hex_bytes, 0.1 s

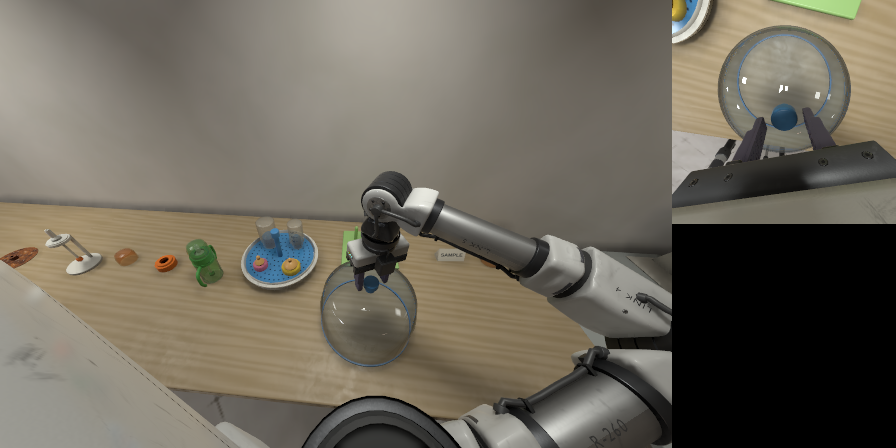R 80 423 296, 0 100 0, 94 0 33, 51. Base. Head 26 41. Camera 593, 0 65 76, 100 0 0

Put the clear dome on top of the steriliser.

805806843800800800888800800800800800
